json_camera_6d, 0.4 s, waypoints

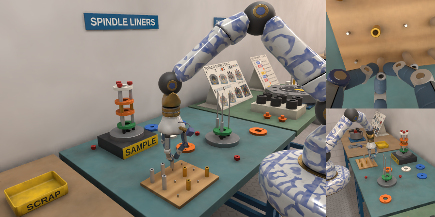R 32 162 831, 4 96 29, -99 8 -11, 9, tips 0 -12 147, 11 6 147, -12 6 146. Base. Camera 1289, -4 -96 -29
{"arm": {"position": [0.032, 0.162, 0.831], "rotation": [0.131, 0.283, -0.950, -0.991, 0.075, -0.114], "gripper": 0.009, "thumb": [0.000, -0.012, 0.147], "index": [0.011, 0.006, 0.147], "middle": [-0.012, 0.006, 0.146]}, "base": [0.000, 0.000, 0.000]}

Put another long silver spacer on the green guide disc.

{"arm": {"position": [0.103, 0.025, 0.868], "rotation": [0.150, 0.278, -0.949, -0.988, 0.082, -0.132], "gripper": 0.000, "thumb": [0.000, -0.007, 0.145], "index": [0.005, 0.002, 0.143], "middle": [-0.005, 0.003, 0.144]}, "base": [0.000, 0.000, 0.000]}
